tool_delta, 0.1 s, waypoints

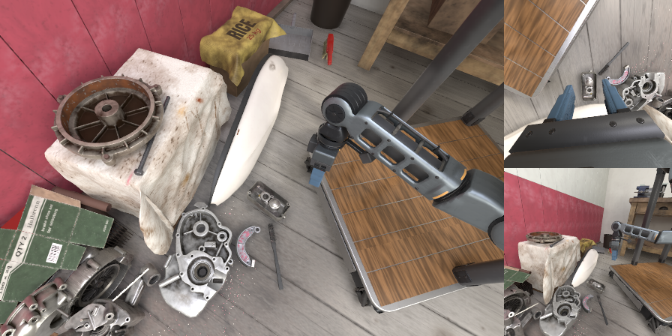R 214 588 311, 4 98 -19, -49 -15 -86, 52. Camera 907, 5 88 48, 100 -6 0

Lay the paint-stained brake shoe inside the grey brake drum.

R482517527491502533500
